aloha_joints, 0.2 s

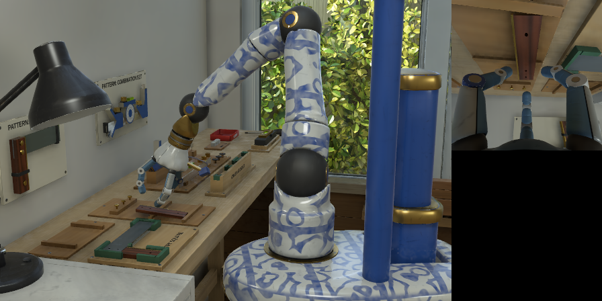R joints 108 27 68 127 -31 23 -67, 385 -291 62, 41 -11 -91, 65 73 21, 56, tips 0 -36 147, 31 18 147, -31 18 147. Torso joints 480. Camera 288 1260 533, -5 -97 -22, -100 6 -1
[1.887, 0.463, 1.189, 2.218, -0.534, 0.399, -1.161, 0.39, 0.000, -0.036, 0.147, 0.031, 0.018, 0.147, -0.031, 0.018, 0.147, 0.480]

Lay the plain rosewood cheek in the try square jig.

[1.880, 0.464, 1.181, 2.219, -0.538, 0.395, -1.159, 0.39, 0.000, -0.036, 0.147, 0.031, 0.018, 0.147, -0.031, 0.018, 0.146, 0.480]
